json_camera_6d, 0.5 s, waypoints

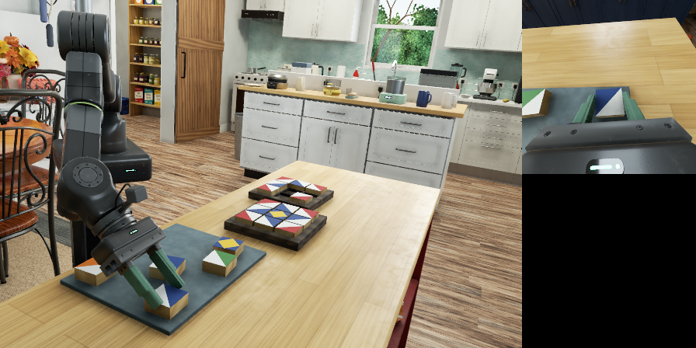R -155 190 664, 63 77 -9, -41 23 -88, 49. Base. Camera 422, 8 -96 -28
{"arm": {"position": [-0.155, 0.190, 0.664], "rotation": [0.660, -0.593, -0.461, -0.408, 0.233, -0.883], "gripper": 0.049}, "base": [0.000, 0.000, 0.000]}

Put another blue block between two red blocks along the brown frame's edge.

{"arm": {"position": [-0.121, 0.131, 0.699], "rotation": [0.688, -0.613, -0.388, -0.292, 0.256, -0.922], "gripper": 0.038}, "base": [0.000, 0.000, 0.000]}
